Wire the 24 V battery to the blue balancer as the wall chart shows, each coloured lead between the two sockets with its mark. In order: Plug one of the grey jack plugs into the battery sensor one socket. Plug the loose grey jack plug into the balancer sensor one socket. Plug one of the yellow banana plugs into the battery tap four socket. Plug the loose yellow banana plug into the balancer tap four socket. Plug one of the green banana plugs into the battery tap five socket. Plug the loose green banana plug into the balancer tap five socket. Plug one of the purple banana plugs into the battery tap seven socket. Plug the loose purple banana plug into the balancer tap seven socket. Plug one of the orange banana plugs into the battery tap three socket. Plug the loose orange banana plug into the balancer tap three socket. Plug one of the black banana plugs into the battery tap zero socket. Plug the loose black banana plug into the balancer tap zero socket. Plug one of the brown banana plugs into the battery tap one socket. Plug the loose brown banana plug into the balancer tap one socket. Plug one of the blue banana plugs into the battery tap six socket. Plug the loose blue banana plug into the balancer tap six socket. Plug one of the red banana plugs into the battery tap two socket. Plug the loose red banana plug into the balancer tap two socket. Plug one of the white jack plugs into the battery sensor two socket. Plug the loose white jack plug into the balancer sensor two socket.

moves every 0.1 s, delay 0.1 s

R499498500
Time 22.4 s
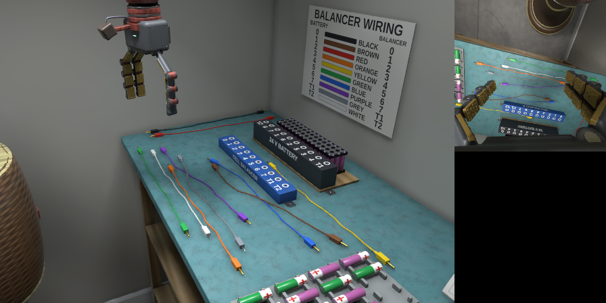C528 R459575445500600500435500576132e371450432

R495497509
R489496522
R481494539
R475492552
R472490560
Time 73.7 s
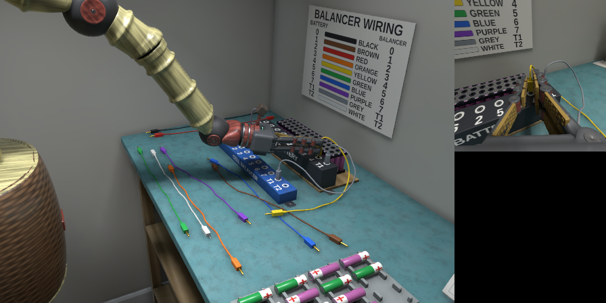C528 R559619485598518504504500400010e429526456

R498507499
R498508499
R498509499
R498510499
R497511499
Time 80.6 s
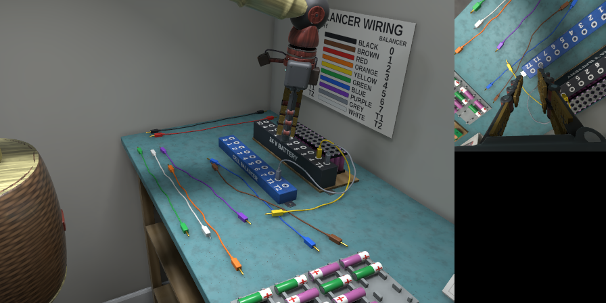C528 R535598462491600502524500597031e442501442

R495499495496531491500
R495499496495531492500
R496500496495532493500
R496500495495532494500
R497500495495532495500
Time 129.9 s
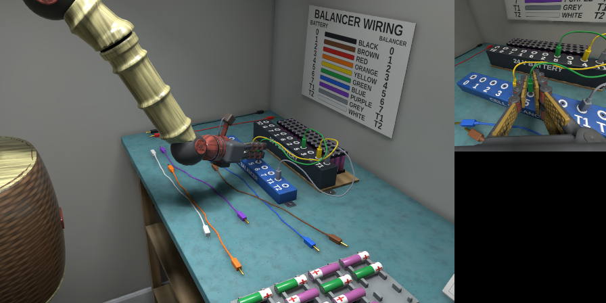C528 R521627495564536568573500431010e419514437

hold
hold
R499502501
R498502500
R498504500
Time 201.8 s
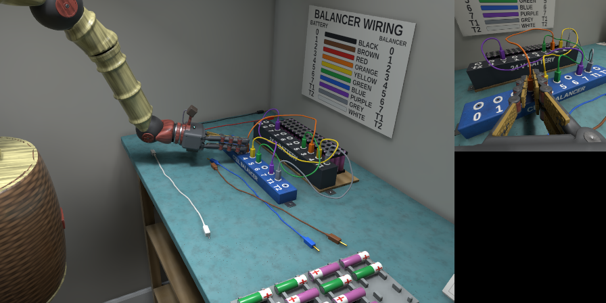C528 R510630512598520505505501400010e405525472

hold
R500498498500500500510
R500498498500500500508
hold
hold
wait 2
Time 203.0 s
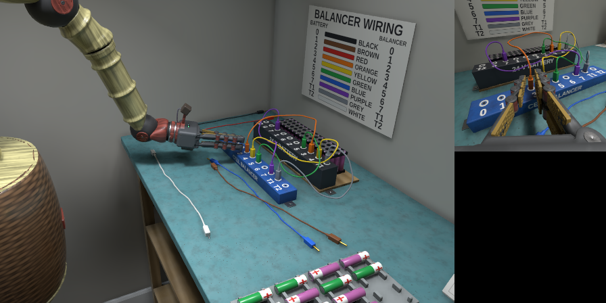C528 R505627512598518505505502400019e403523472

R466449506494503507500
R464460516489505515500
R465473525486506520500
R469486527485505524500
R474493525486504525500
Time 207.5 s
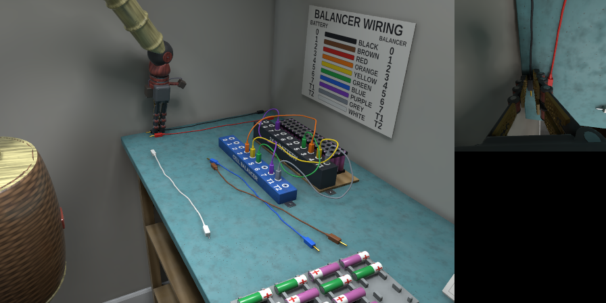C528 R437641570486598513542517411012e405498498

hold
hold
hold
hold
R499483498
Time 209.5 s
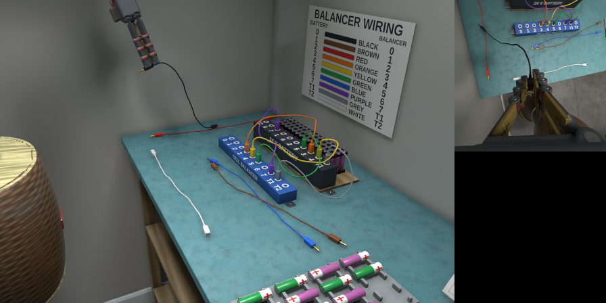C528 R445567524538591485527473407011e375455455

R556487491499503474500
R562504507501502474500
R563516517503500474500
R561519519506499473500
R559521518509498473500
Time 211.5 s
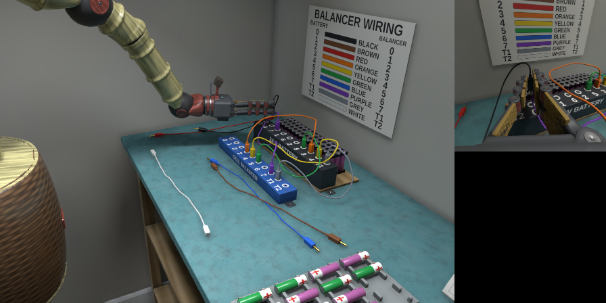C528 R533613542599507510510498401011e418525487

R500504499
hold
hold
hold
hold
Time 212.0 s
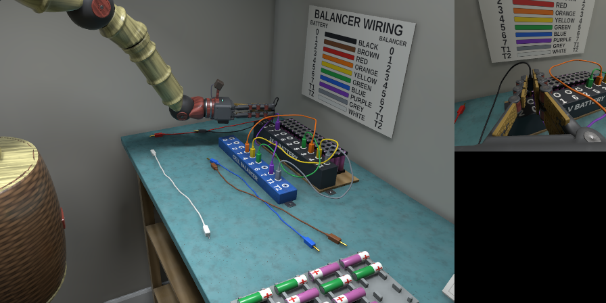C528 R533614542599507510510498401011e418527488

hold
R499500499499500501500
R498501499
R498500499499500501500
hold
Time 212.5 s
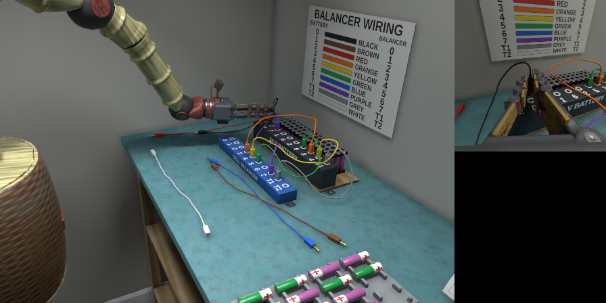C528 R533615542599508510510497401011e418527488

hold
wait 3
R500499498
R500502498
R499504498
R499504499
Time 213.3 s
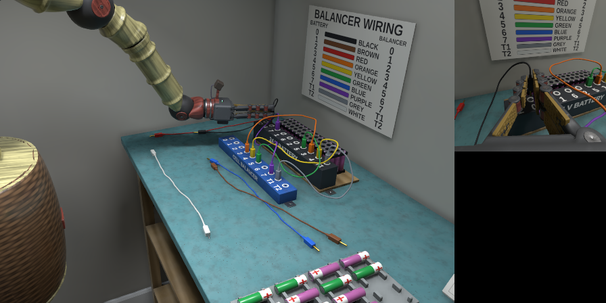C528 R533616542599508510510497401011e418528488

R499504499
R499504499
R499505498
R499504498
R499505498
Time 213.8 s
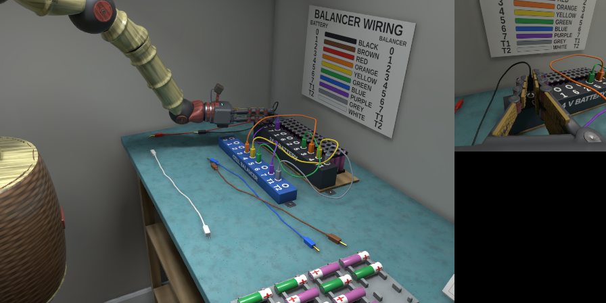C528 R533619542599508510510497401011e419530489

R499505498
R499507498
R499509498
R499509498
R498508498
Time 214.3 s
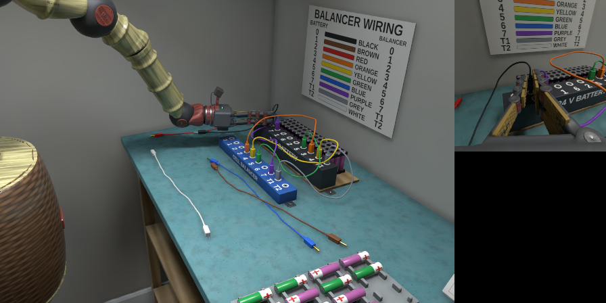C528 R533621542599507510510497401011e419533489

R498511498
R498513498499499502500
R498514498
R498516498
R500499499500500500500
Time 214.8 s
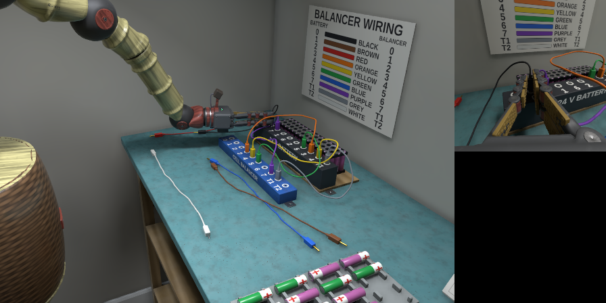C528 R532622542599506510511497401010e420534490

R500495499500500501500
hold
hold
hold
hold
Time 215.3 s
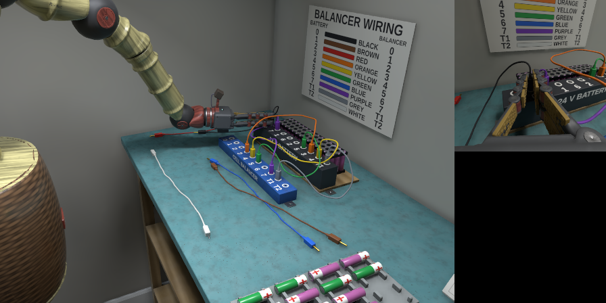C528 R533623542599507510510496401010e420533489

R498495498500500501500
R498494498
hold
hold
R499497498500500500500
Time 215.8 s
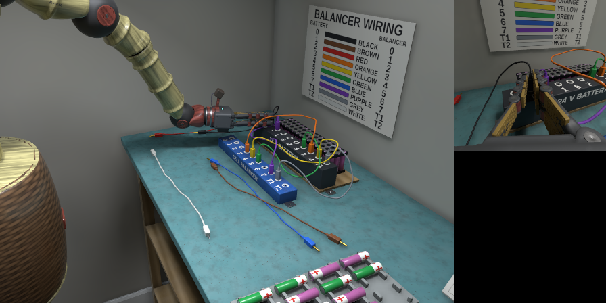C528 R533623542599509510511496401010e419532489

hold
hold
hold
R500498499
hold
hold
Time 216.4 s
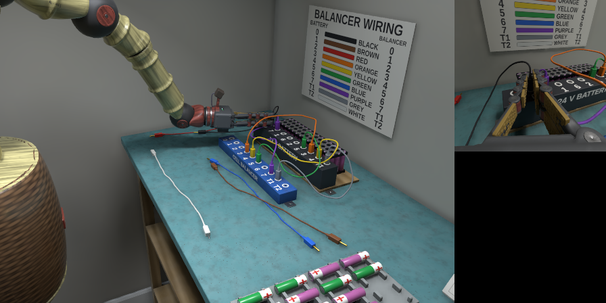C528 R533623542599509510511496401010e420532489

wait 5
R500498499500500500510
R500498499500500500508
hold
hold
hold
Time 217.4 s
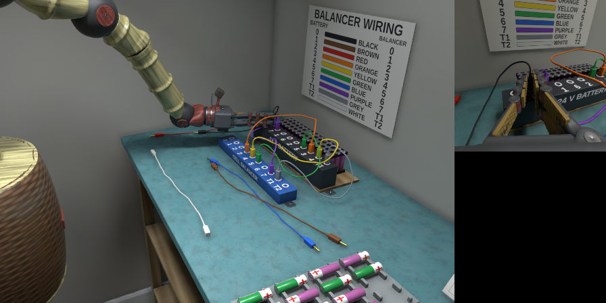C528 R533622542599509510511496401012e420532489

hold
R497498498
R487491496502500500500
R475481495503500500521
R468464496503502502500
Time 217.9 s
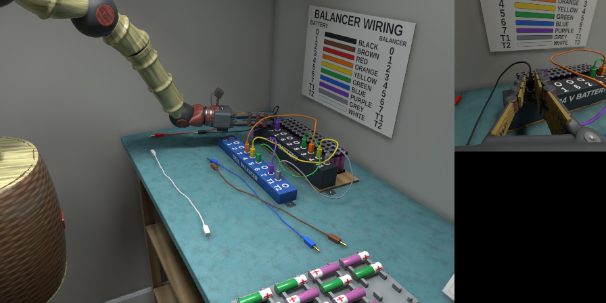C528 R531622542599509510511496401019e419531489

R469452498501505505500
R474453503500510510500
R478467506500515515500
R482479510501517519500
R483486511502516521500
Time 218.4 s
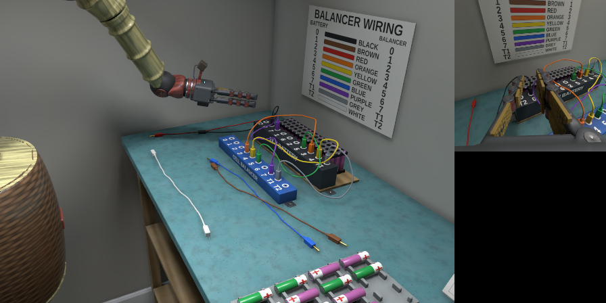C528 R517604542598521499499499400030e407509489

R484488510504516522500
R483489509505516523500
R483491510506516523500
R483493512508516524500
R482496512510517524500
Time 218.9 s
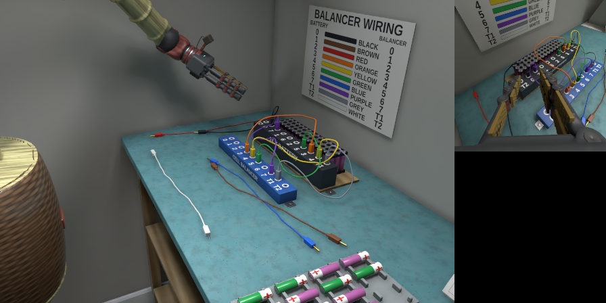C528 R509599548579556476471500404040e405498494

R482496512512518525500
R481497512513518525500
R481497512515518524500
R479499511517516524500
R478499511520513525500
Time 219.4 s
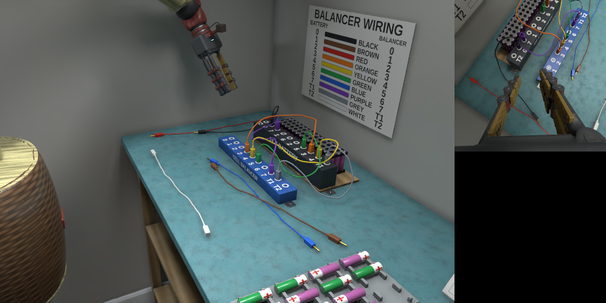C528 R500598555541587472443500418040e412496496

R476501511521508525500
R476503513522505525500
R473508515520502523500
R471513517518501519500
R474517515512500512500
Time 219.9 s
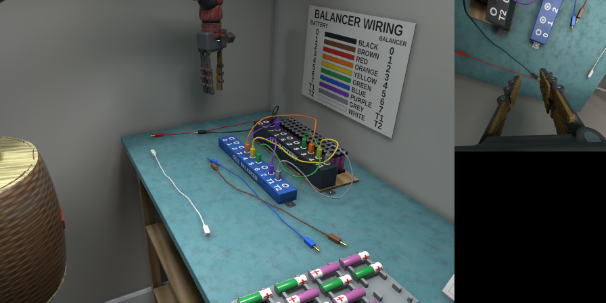C528 R488601562498600501432500427040e420494490

R482516511507500506500
R490509505
R496503500501500501500
hold
hold
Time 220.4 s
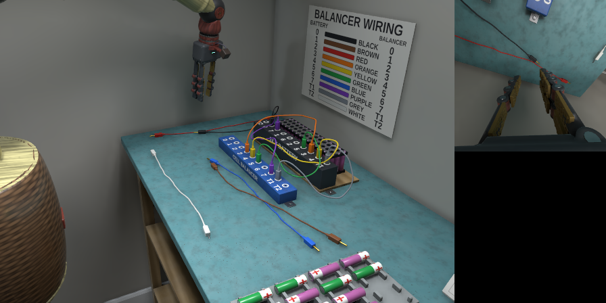C528 R480608567487598512432500427040e421496489

R500509498500495500485
R501519498500489500500
R501526498500481500500
R503523499500475500500
R502523498500471500500
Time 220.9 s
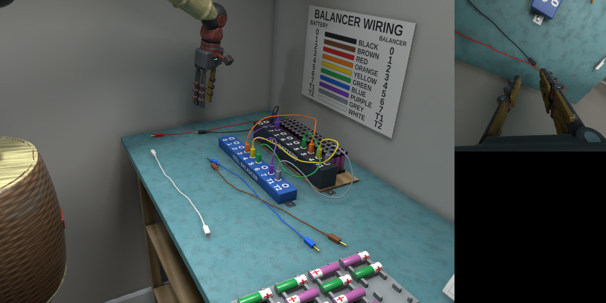C528 R481614567485598510443500418040e423501491

R501523499501470500500
R500524499501469500500
R500525499500470500500
R500529500500474500500
R499533500501480500500
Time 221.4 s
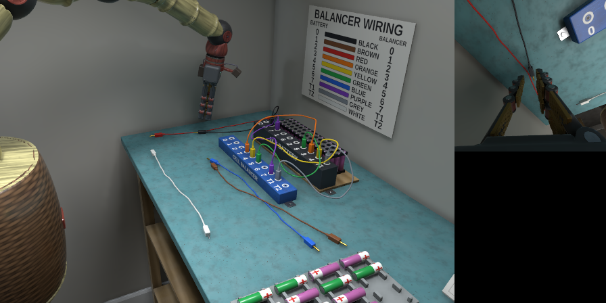C528 R482629567481598500498500400025e428517498

R499528499501488499500
R499518499
R499508499
R499504498500501500475
R500500499
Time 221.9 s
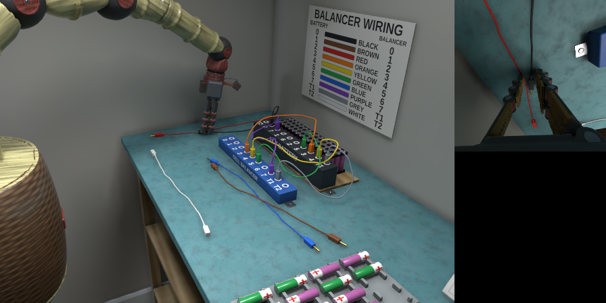C528 R482640567482598498512500401025e429523500

hold
hold
hold
R499500497
hold
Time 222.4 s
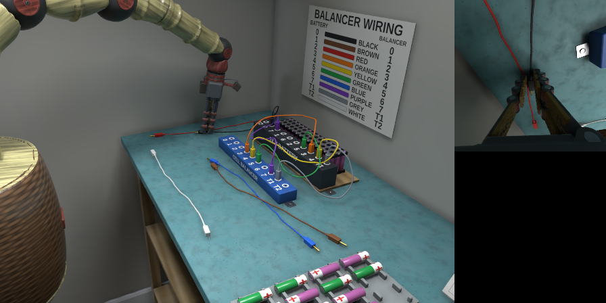C528 R482641568482598498512500401012e429524500

hold
hold
hold
hold
hold
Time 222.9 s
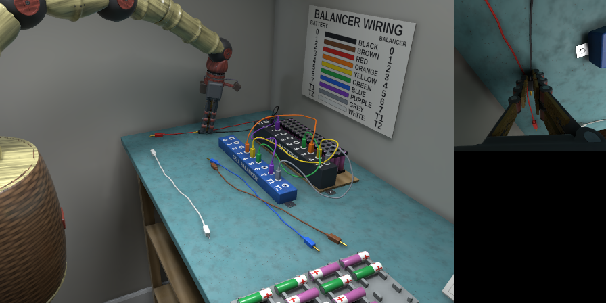C528 R482641568482598498512500401011e429524500

R499485498
R499469497
R499450498501500496500
R497442497501500491500
R497438496502501483500
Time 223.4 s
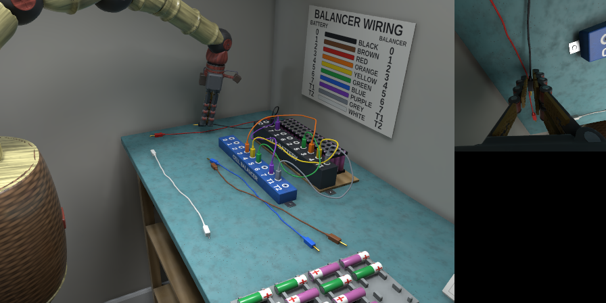C528 R482631567483599498512500401011e427516498

R499441493502502476500
R502449487502503471500
R506456483502503469500
R509465480502502471500
R512472478501502473500
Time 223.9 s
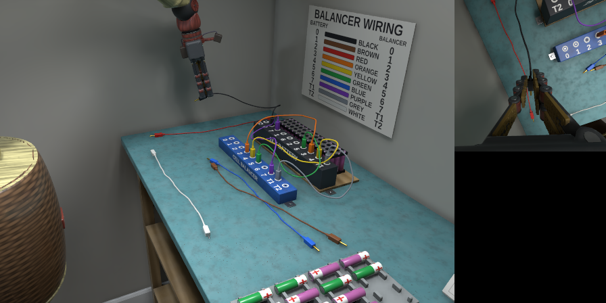C528 R483602562530595503508501400011e404483485

R513479477501502476500
R513484478501502477500
R513488477501501478500
R513491476501501478500
R514494475501502478500
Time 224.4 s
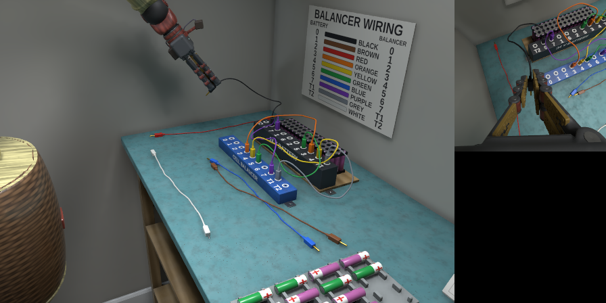C528 R489593551565576504507500400011e393481476

R516498475501502477500
R516506475501501476500
R516516476501501474500
R513531481502501473500
R509545487502500472500
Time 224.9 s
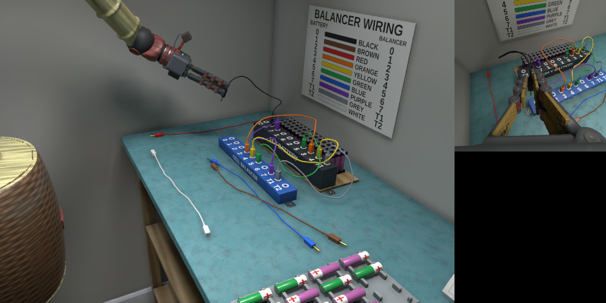C528 R496596540588548504505499400011e391492473

R505553493502499478500
R502553497501499486500
R501538498501500493500
R500524496
R500510497
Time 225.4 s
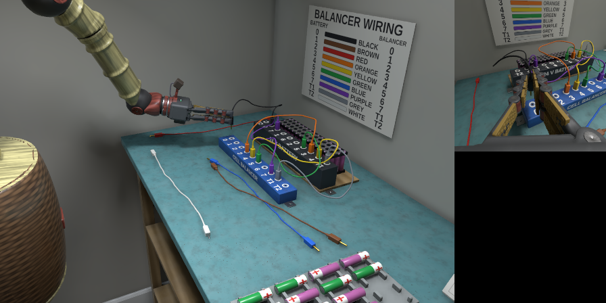C528 R499619537598519504505500400011e397521483

R500506497
hold
R500501499
hold
hold
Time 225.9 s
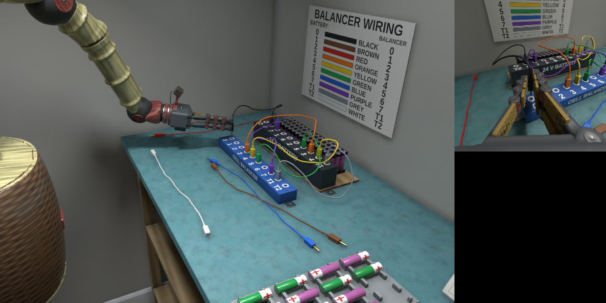C528 R499623537598518505505500400011e398524484

Re509492513
Re509492513
R500499498
R500500497500500501500
R499501497
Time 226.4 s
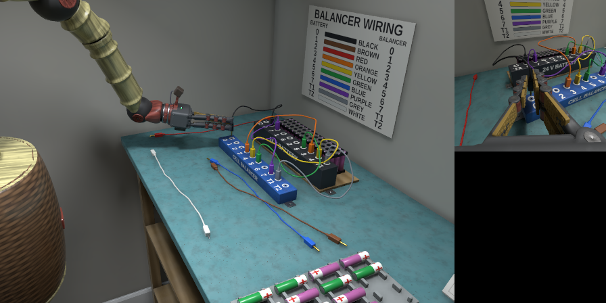C528 R499623537598518505505500400011e399522486

R499502498
R499505499
R500505500
R499505499
R499504498
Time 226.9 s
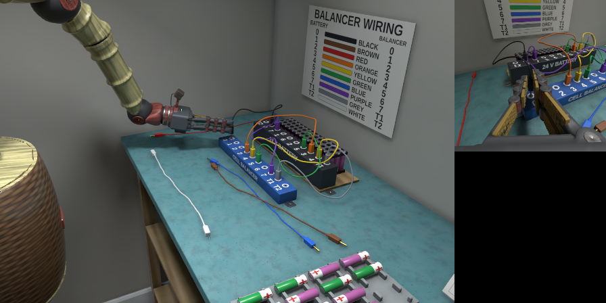C528 R499626537598519505505500400011e400524487

R499503498
R499504498e504506506
R499506498e505507506
R499507498e504508505
R499507498e502508504
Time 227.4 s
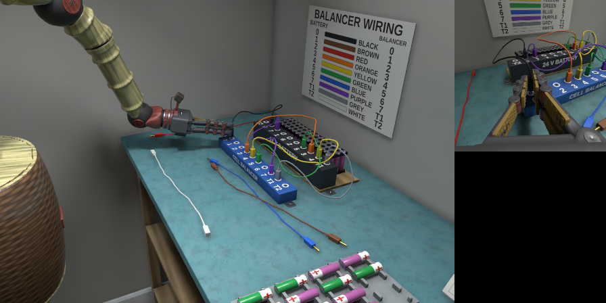C528 R499628537598519505505500400011e401525488

R499507498e503507504
R499509498
R499510498
R499510498
R498511498
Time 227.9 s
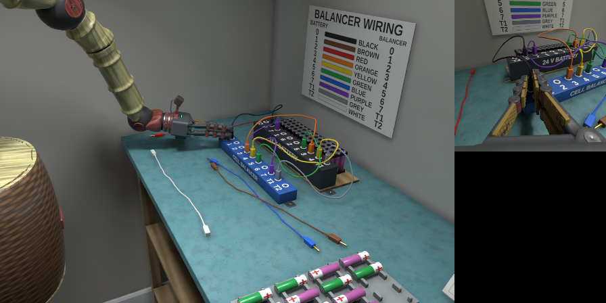C528 R499630537598518504505500400011e401528489

R498514498
R500499499500500501500
hold
hold
R499499498501499501500
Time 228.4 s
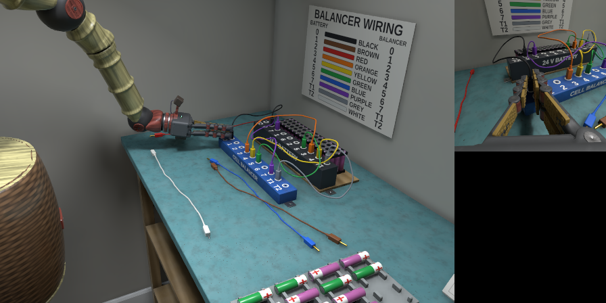C528 R499630537598517504504499400011e401528490

hold
hold
R499498498500500502500
hold
hold
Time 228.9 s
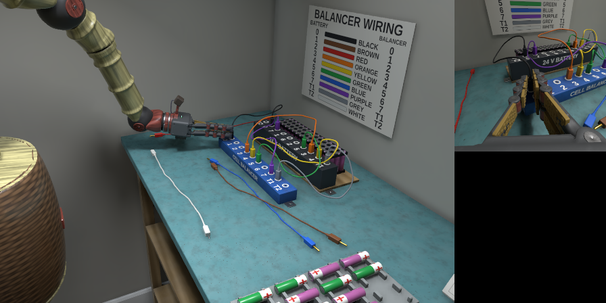C528 R499630537598518504505499400011e401527489

hold
hold
R499498498501500501510
R499498498501500501508
hold
hold
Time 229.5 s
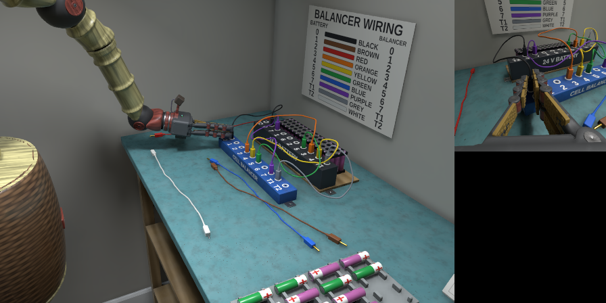C528 R499630537598519505505500400010e401526489

hold
R499498499500500500500
hold
hold
R493494498
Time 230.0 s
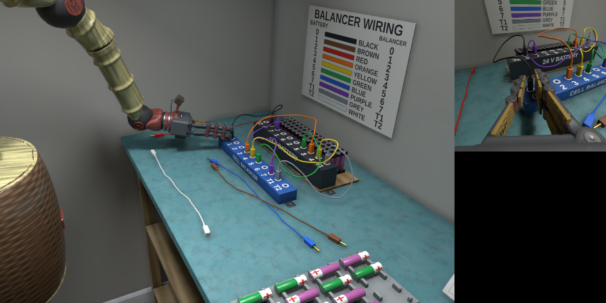C528 R499630537598519505505500400019e401526489

R480487497
R471473497501502502506
R471458497501505506500
R479453495501511512500
R488463491501517519500
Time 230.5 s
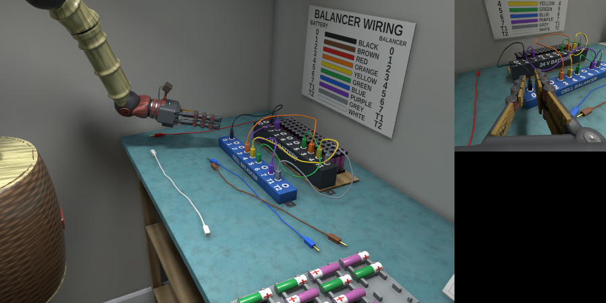C528 R488616535596527499498501400019e392510486

R496476488503520524500
R500483487505521527500
R501487484507521527500
R502489481508521526500
R503492479510522526500
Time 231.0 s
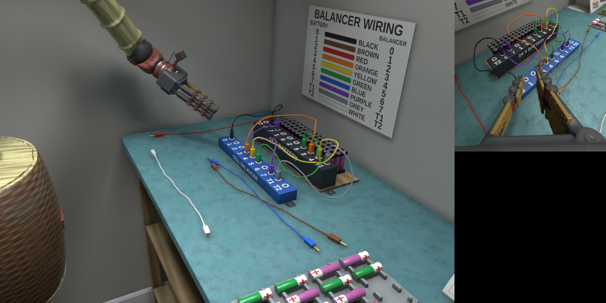C528 R487609528570566473463501407025e396491482

R504493478513522525500
R505495478515521524500
R505497476516521523500
R505498476517521521500
R504499475519522520500
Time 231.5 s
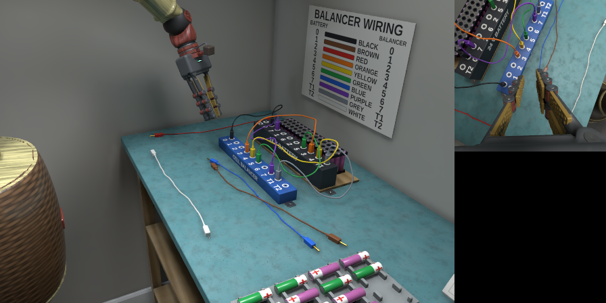C528 R489607518527593475431501427025e408483474

R503501474521522518500
R503502474522521517500
R502504473522520515500
R502507472521518512500
R502511473516514508500
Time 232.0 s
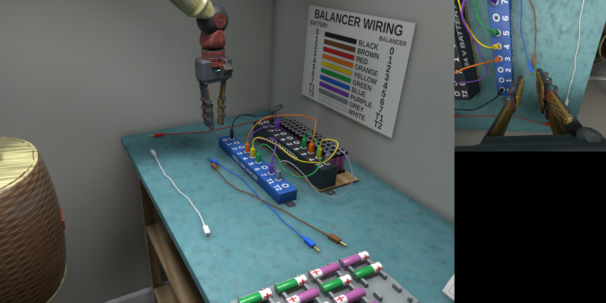C528 R491610505496600507410500456025e417480458

R502514478510509504500
R500512485505504502500
R499507493
hold
hold
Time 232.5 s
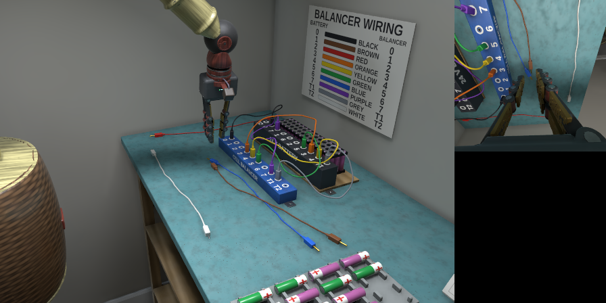C528 R491615499493598518407500464025e420482453

hold
R500513498501499501495
R500530498502498501500
R500549498503496502500
R500553499503496501500
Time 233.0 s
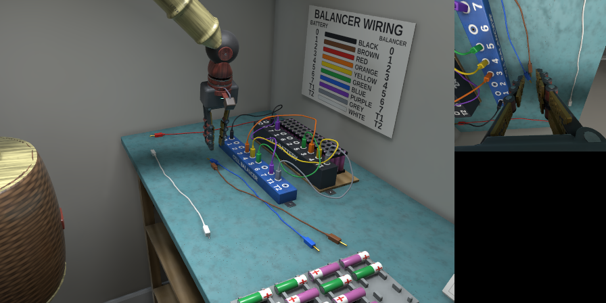C528 R492626499491598519408499461020e425488454

R499544499502497501500
R499528499
R499513499501500499500
R498507498501500499480
hold
